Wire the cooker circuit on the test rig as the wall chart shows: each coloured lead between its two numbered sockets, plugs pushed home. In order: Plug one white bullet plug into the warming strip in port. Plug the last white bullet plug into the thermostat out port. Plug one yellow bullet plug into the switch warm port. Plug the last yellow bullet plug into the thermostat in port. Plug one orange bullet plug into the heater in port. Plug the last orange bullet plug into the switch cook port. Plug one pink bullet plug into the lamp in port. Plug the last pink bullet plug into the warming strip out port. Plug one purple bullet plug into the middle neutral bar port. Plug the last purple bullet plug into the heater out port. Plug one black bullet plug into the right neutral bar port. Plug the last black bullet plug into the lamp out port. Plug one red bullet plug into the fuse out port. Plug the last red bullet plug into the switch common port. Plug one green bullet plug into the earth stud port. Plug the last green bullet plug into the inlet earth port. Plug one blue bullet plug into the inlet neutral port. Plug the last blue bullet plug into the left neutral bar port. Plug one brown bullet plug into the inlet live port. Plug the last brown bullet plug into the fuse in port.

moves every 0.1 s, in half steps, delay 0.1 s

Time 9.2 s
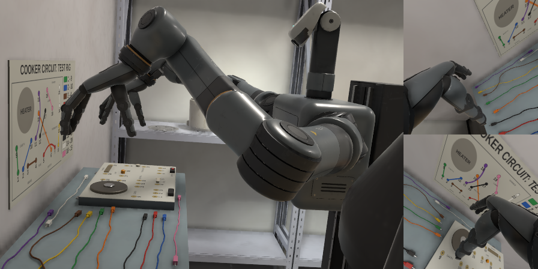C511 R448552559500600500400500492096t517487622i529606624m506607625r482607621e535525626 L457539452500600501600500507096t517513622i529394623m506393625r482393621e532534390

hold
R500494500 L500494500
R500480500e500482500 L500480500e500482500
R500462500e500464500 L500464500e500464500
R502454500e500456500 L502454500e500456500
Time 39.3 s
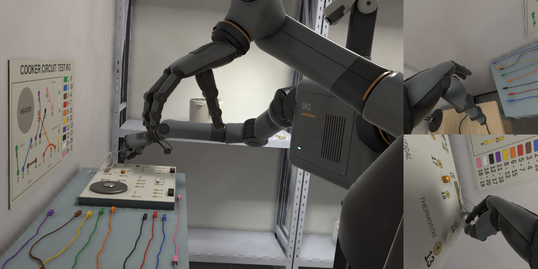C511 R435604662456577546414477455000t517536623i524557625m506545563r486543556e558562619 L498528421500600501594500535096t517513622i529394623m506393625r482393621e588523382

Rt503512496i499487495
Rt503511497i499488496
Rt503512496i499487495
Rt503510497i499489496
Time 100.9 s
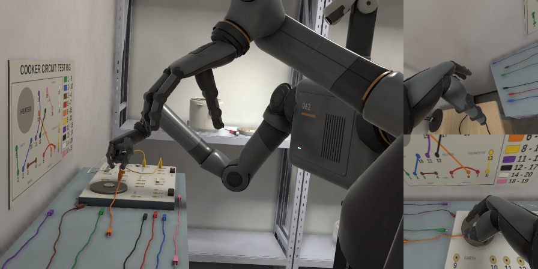C511 R443591575500580440403515520006t516530623i525562625m506544574r487540566e540591574 L498528421500600501594500535096t517513622i529394623m506393625r482393621e588523382

R511514375506496499500e529520464
R511516375506496499500e530516484
R512522377506498499500e528512496
R512528379504498499500e523508505
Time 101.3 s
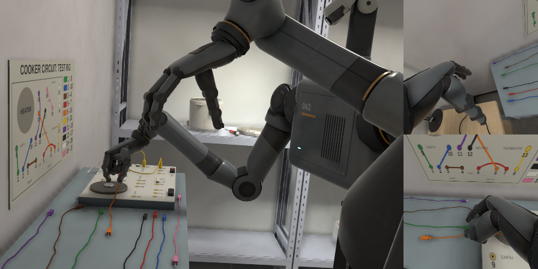C511 R446594548502583444403515519006t516530623i525562625m506544574r487540566e546595566 L498528420500600501594500535096t517513622i529394623m506393625r482393621e588523382

R512534383504498499500e516506500
R510542396504498499500e513506488
R509550414504498499500e510502499
R506552439i500501500e509500505
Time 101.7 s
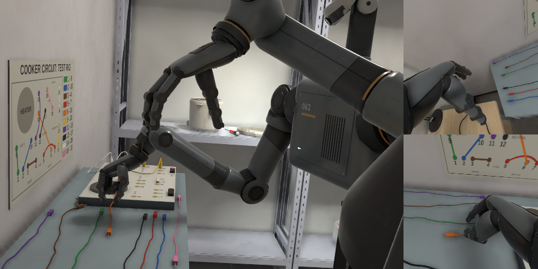C511 R448602524503585447403515519006t516530623i525562625m506544575r487540566e550597565 L498527421500600501594500535096t517513622i529394623m506393625r482393621e588523382

R504550467
R502536486
R501516496
R500504498
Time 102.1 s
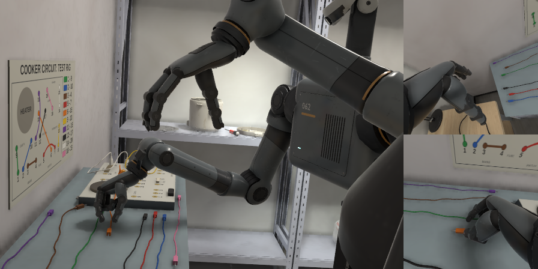C511 R449611517503585447403515518006t516530623i525563625m506544575r487540566e553597566 L498528421500600501594500535096t517513622i529394623m506393625r482393621e588523382

R500500500
hold
hold
R503508495
R507518489
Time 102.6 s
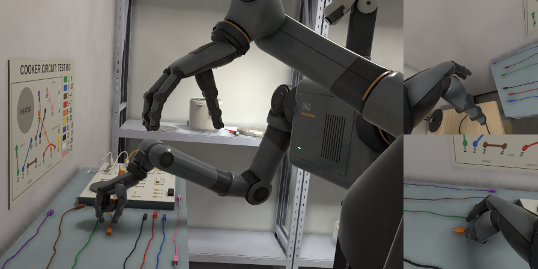C511 R449611517503585447403515518006t516530623i525563625m506544575r487540566e553597565 L498528421500600501594500535096t517513622i529394623m506393625r482393621e588523382

R506520485e505502503
R506518487500500498500e501500510
R503516494e503500508
R502514498
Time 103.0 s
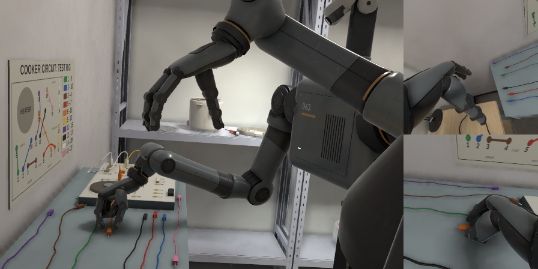C511 R450615514503585447403515518006t516530623i525563625m506544575r487540566e554598566 L498528420500600501594500535096t517513622i529394623m506393625r482393621e588523382

hold
R502504502
hold
Ri500499500
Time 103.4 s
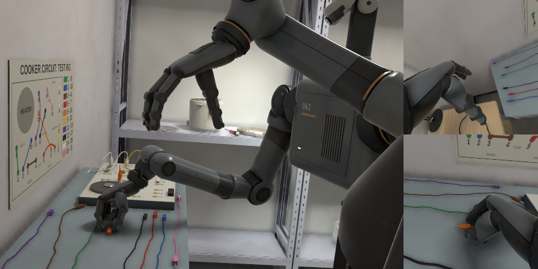C511 R450616514503585447403515518007t516530623i525563625m506544575r487540566e554598566 L498527421500600501594500535096t517513622i529394623m506393625r482393621e588523382

Rt501502500i500498500
Rt501504500i500496500
R500506502i499495500
Rt500503501i500495500
R502506500t500503501i500494500
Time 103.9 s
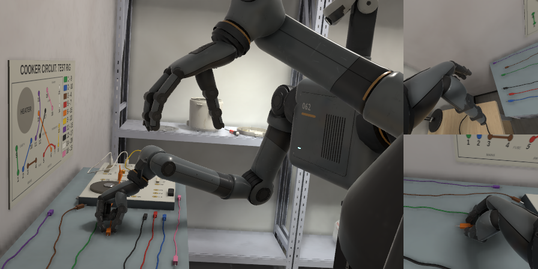C511 R450616514503585447403515518002t517534623i525560625m506544575r487540566e554598566 L498528421500600501594500535096t517513622i529394623m506393625r482393621e588523382

Rt500504500i500494499
Rt500501499
Rt501509497i499490496m500500499r500500499
Rt502518493i499482492m500500497r500500497
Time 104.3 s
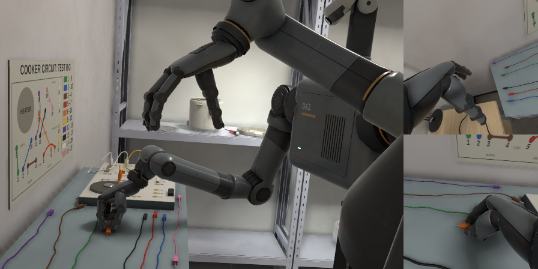C511 R450616514503585447403515518000t517535624i524558625m506544574r487540566e554598566 L498528421500600501594500535096t517513622i529394623m506393625r482393621e588523382

R502502502t503525490i498477489
R501480506m500500497r500500497
R498456516500500502500m500500497r500500497
R503432536503496506500t506516495i499484493m500500497r500500497
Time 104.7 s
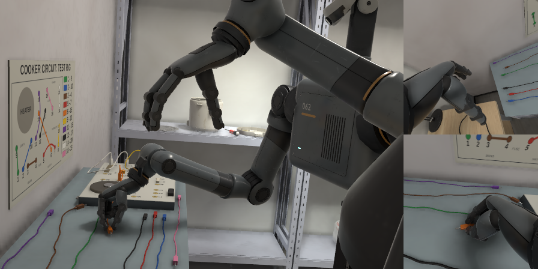C511 R451614515503585447403515518000t513538623i524556625m506544571r487540563e554598566 L498528421500600501594500535096t517513622i529394623m506393625r482393621e588523382

R510422557507492509500t506509498i499490496m500500497r500500497
R515422581514488512500t507510497i499489495m500500497r500500497
R517430597518486516500t506514495i499486494m500500497
R519440608521484519500t505517494i499484493m500500497r500501498
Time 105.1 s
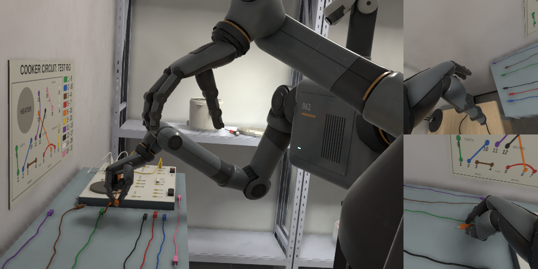C511 R452600526500588452401508514000t515536623i524556625m506544567r487540559e553596574 L498528420500600501594500535096t517513622i529394623m506393625r482393621e588523382

R519452612523482519500t505519493i499482492
R519464612525482519500t505521492i498480491m500501498r500501499
R520472614525484519500t505519493i498481492r500501499
R522476616527484519500t506516494i499484493r500501499
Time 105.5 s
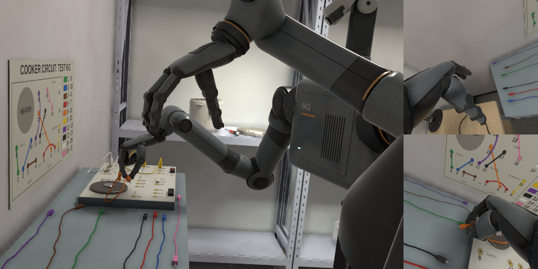C511 R456589554490595469401489500000t515537623i524556625m506544564r487542557e559592588 L498528421500600501594500535096t517513622i529394623m506393625r482393621e588523382

R522480616529484518500t506518493i498482492
R522486614528486516500t506516494i499484493
R522490614530486516500t506519494i498482492
R522492614532486516500t506521492i498480490
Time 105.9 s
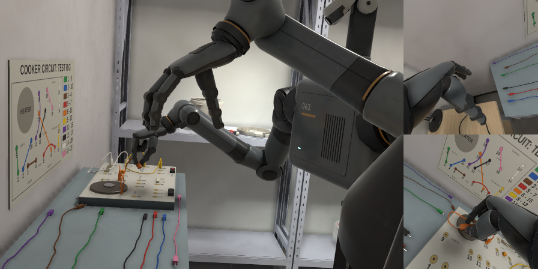C511 R460585580479597488404478485000t515537623i524556625m506545563r486542556e570587600 L498527421500600501594500535096t517513622i529394623m506393625r482393621e588523382

R522496616532488516500t507523491i498478489
R522500616532488516500
R522504616534488516500
R522508616536490513500
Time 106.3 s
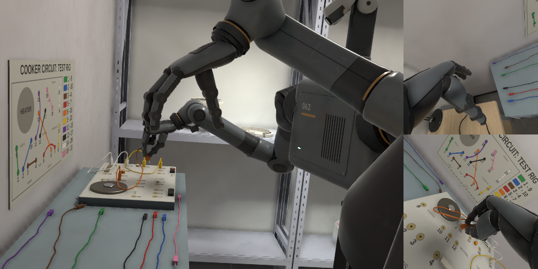C511 R464585606467594509409471470000t515537623i524556625m506545563r486542556e581581607 L498528421500600501594500535096t517513622i529394623m506393625r482393621e588523382

R522512614536492511500
R521522610536492511500
R520532602534492512500
R518546584531492508500
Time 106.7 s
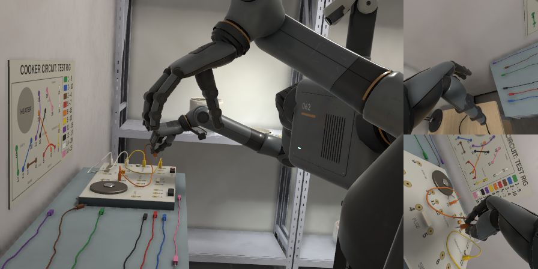C511 R468588631457585530414473456000t515537623i524556625m506545563r486542556e590576610 L498528421500600501594500535096t517513622i529394623m506393625r482393621e588523382

R512556559527494504500
R506552531515498504500t508520492i498481491
R502542512t508513496i499487495r500501500
R500526502t507511497i499490496e499512490
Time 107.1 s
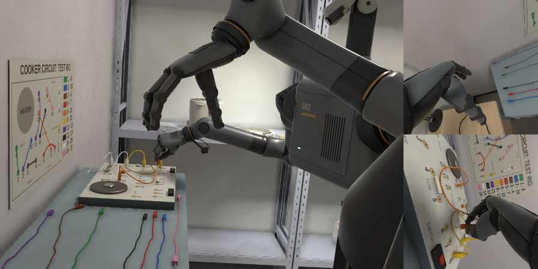C511 R470599643453578541417476450000t515537623i524556625m506545563r486543556e595575609 L498527421500600501594500535096t517513622i529394623m506393625r482393621e588523382

Re497508492
R502502500
Rt503512496
hold
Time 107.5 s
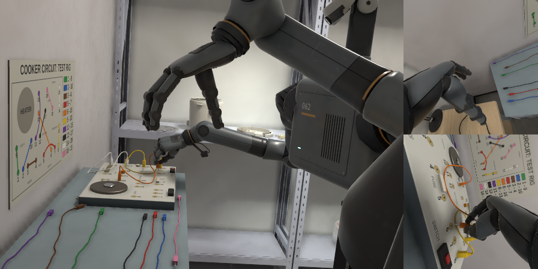C511 R470601643453578541417476450000t518536624i524557625m506545563r486543556e594576608 L498527421500600501594500535096t517513622i529394623m506393625r482393621e588523382

hold
hold
R502502500508500497500
R502504498512500496500
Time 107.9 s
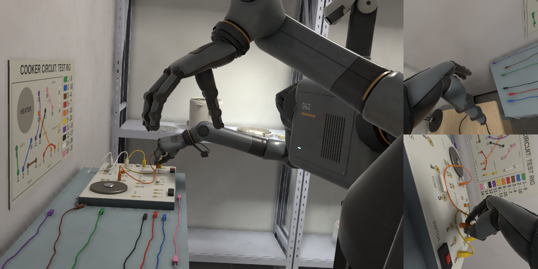C511 R470601643453578541417477450000t518536624i524557625m506545563r486543556e594576608 L498528421500600501594500535096t517513622i529394623m506393625r482393621e588523382

R502506498510500497500
R502508498
R500510500t502511497
R500510500
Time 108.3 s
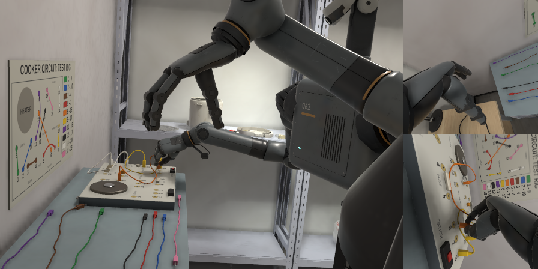C511 R470603642455576546416481448000t518536624i524557625m506545563r486543556e595577607 L498528421500600501594500535096t517513622i529394623m506393625r482393621e588523382

R500506500
hold
Rt503511496
Rt503514495i499486495
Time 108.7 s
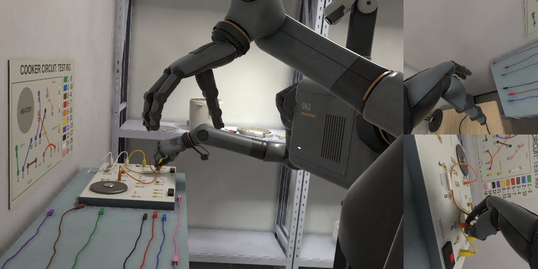C511 R470604642454576546416481448000t517536624i524557625m506545563r486543556e595577607 L498528421500600501594500535096t517513622i529394623m506393625r482393621e588523382

Rt503512496i499487495
Rt503514495i499485494
Rt503517494i498483493
Rt503514495i499485494
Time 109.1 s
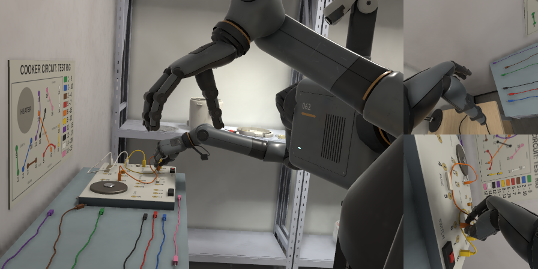C511 R470604642454576546416481448000t517537623i524557625m506545563r486543556e595577607 L498528421500600501594500535096t517513622i529394623m506393625r482393621e588523382

Rt504516494i499483492
Rt503510497i499488496
Ri499489496
hold
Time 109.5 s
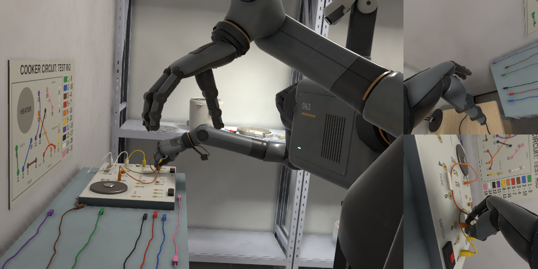C511 R470604642455576546416481448000t517536623i524557625m506545563r486543556e595577607 L498528421500600501594500535096t517513622i529394623m506393625r482393621e588523382

Rt503512496i499487495
Rt503511497i499488496
hold
hold
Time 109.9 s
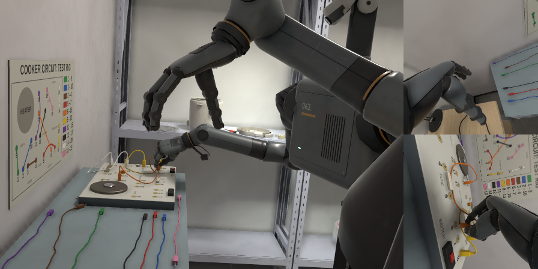C511 R470604642455576546416481448000t517536623i524557625m506545563r486543556e595577607 L498528421500600501594500535096t517513622i529394623m506393625r482393621e588523382

Ri499488495
hold
hold
hold
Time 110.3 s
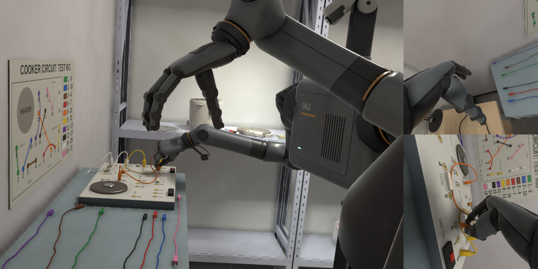C511 R470604642455576546416481448000t517536624i524557625m506545563r486543556e595577607 L498528421500600501594500535096t517513622i529394623m506393625r482393621e588523382

hold
hold
hold
Rt503513496i499487495
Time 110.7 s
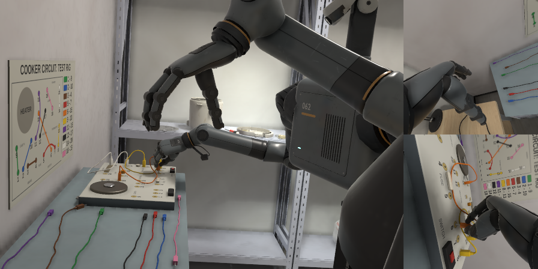C511 R470604642455576546416481448000t517536624i524557625m506545563r486543556e595577607 L498528421500600501594500535096t517513622i529394623m506393625r482393621e588523382

Rt503512496i499488495
R504500497496500499500i499489496
R509502493492500497500
R511502492489500495500t504511497
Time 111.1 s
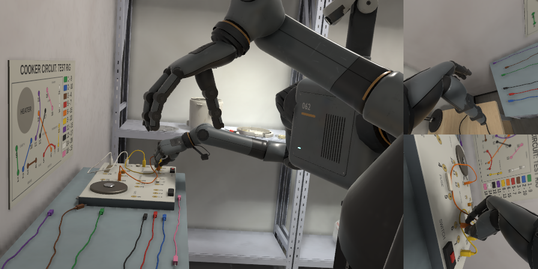C511 R471604642455578544416481449000t517537623i524557625m506545563r486543556e595577607 L498528421500600501594500535096t517513622i529394623m506393625r482393621e588523382

R509504493489500495500t504511496i499487495
R505506495494500497500t504513496i499484494
R504508499t504516494i499482492
Rt504518493i498480491
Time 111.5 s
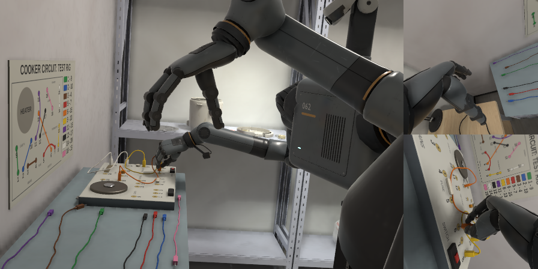C511 R472604640457581540416480450000t517537623i524557625m506545563r486543556e596576608 L498528421500600501594500535096t517513622i529394623m506393625r482393621e588523382

R500506502t504521492i498478490
Rt505523491i498476489
Rt506522491
Ri498476488
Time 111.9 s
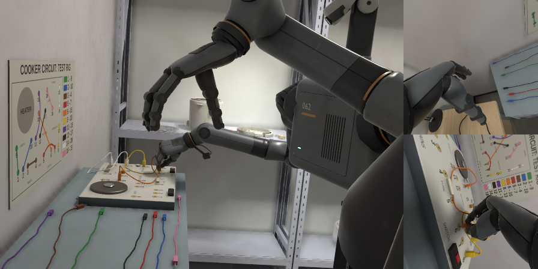C511 R472605640457581539416480450000t515538623i524557625m506545563r486543556e596576608 L498528420500600501594500535096t517513622i529394623m506393625r482393621e588523382

Ri498477488
R504506501496500501500
R506508501494500503500t507521492i498478490
R506510501
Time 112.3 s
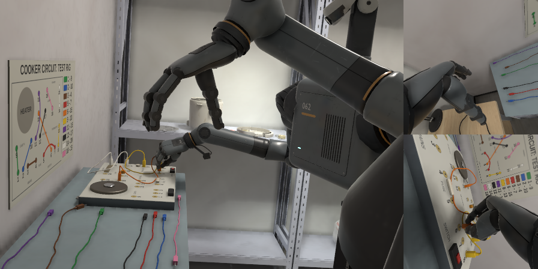C511 R473605640456581538416478450000t515538623i524557625m506545563r486543556e596576608 L498528420500600501594500535096t517513622i529394623m506393625r482393621e588523382

R502512502
R501516504t507519493i498478490
R501518504
R503522504
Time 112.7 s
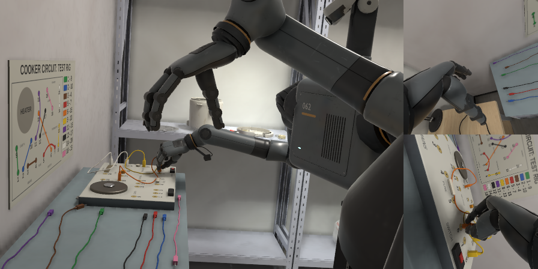C511 R473606640455581538416477450000t515538623i524557625m506545563r486543556e597576607 L498528420500600501594500535096t517513622i529394623m506393625r482393621e588523382

R503524506
R501528506
R499530508
R499530508
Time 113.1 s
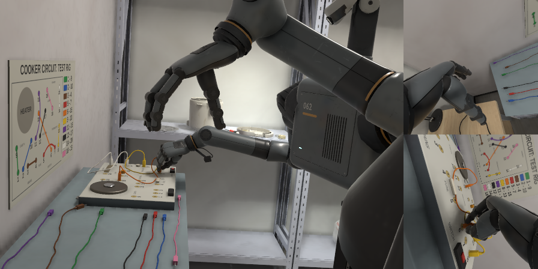C511 R473607640455581538417476450000t515539623i524557625m506545563r486543556e597577607 L498528420499600501594500535096t517513622i529394623m506393625r482393621e588523382

R497520508t502514494i498483492
Rt501508497i499489495r500499500
Rt501503499i500493497m500500502r500499502
R497508510t501498501i500499500m500499511r500497510
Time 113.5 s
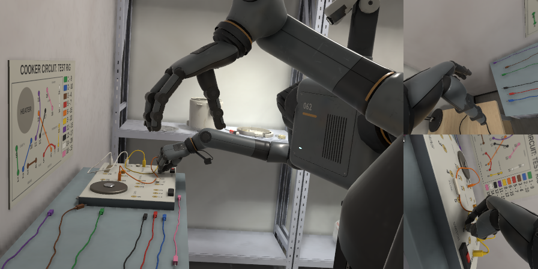C511 R474609640455581537417477450000t517543621i524552624m506545564r486543556e597577606 L499528420499600501594500535096t517513622i529394623m506393625r482393621e588523382

R497502508t501500500i500497499m500499509r500498508
R497496508m500500504r500499504
R497492506
R497490506r500500499
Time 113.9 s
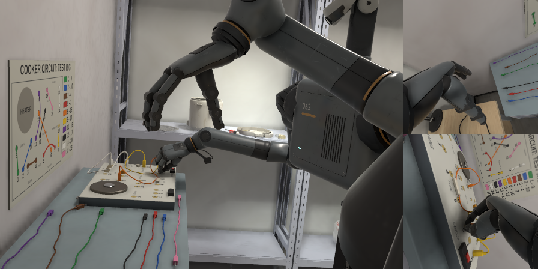C511 R474609640456582537416477450000t517542622i524553624m506544572r487540564e597577607 L498528420500600501594500535096t517513622i529394623m506393625r482393621e588523382

Rm500500499
Rr500500499
hold
R500500502500500500500
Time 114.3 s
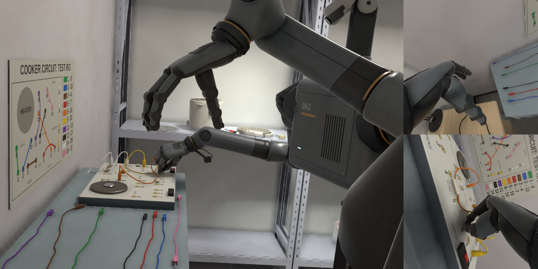C511 R473608640456582537416477450000t518541622i524553624m506544571r487540563e597576607 L498528420500600501594500535096t517513622i529394623m506393625r482393621e588523382

hold
hold
hold
R500500500500500500500
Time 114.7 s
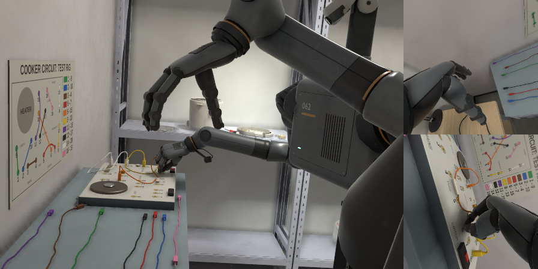C511 R474608640456582537416477450000t518542622i524553624m506544571r487540563e597576607 L498528421500600501594500535096t517513622i529394623m506393625r482393621e588523382

hold
hold
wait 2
R499498504t500501500i500498499
R497496506t499496501i500503500m500500501r500500501
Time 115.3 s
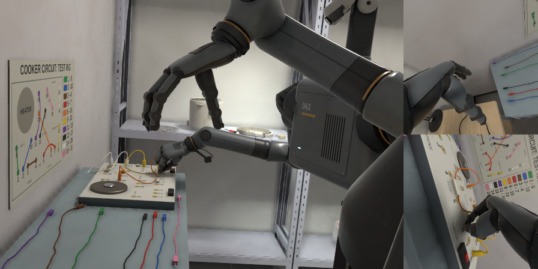C511 R474608640456582536416477450000t518542622i524552624m506544571r487540563e597576607 L498528421500600501594500535096t517513622i529394623m506393625r482393621e588523382

R497496508502502502500t500491501i501508501m500500503r500500503
Rt499489501i501509501m500500504r500500504
Ri501508501
Rr500500501
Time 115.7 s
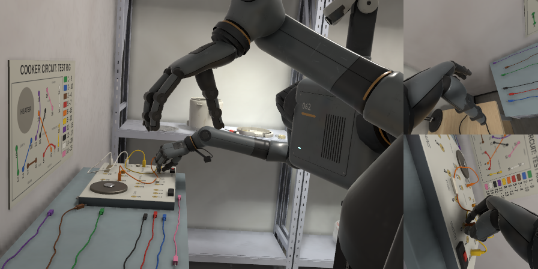C511 R473608641456582537416477451001t517534623i525559624m506544574r487540566e597576607 L498528420500600501594500535096t517513622i529394623m506393625r482393621e588523382

Ri500503500
R500498498i500499500
R500496498
R500490500
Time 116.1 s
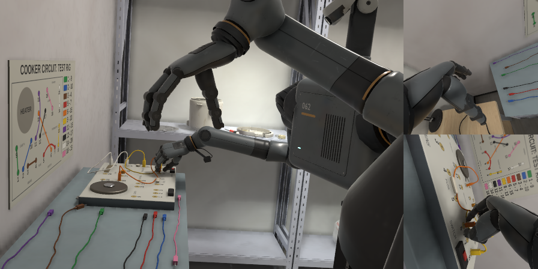C511 R473608641456582538416477451007t516530623i525564625m506544575r487540567e597576607 L498528421500600501594500535096t517513622i529394623m506393625r482393621e588523382

R500486500
R500484500
R500486500
hold
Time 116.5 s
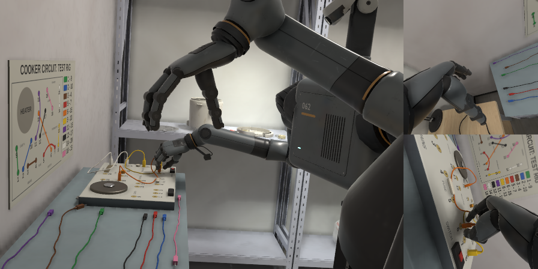C511 R473605641456582538416477451007t516530623i525562625m506544575r487540567e597576608 L498528421500600501594500535096t517513622i529394623m506393625r482393621e588523382

hold
hold
R498484502488502498500
R499470506475504495500
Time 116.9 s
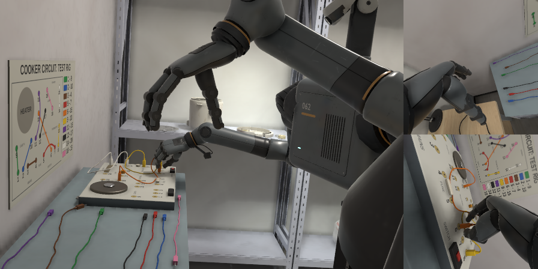C511 R473604641456582538416477451007t516530623i525562625m506544575r487540567e597576608 L498528421500600501594500535096t517513622i529394623m506393625r482393621e588523382

R497466508460508491500
R495470511450512487500
R491474511445514481500
R493478511445516479500
